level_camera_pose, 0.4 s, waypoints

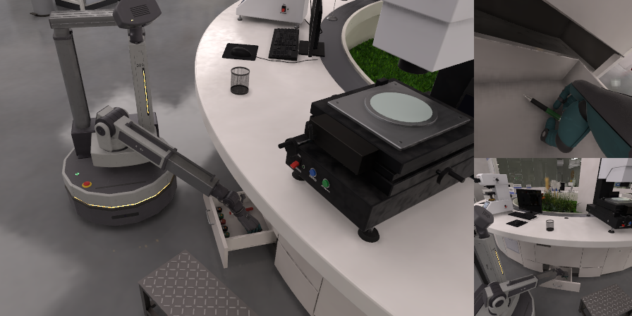R 135 1560 1440, 8 99 12, 83 0 -55, 5, tips 18 30 104, 18 66 105, 7 34 80, -8 29 71, -18 31 63. Camera 1632, 2 60 80, 100 -4 0
R534890610508599512583500445005t500500500i500500500m500500500r500500500l500500500

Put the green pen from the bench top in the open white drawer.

R531880610508599512583500445014t499495500i498506501m500502506r500501505l500500505
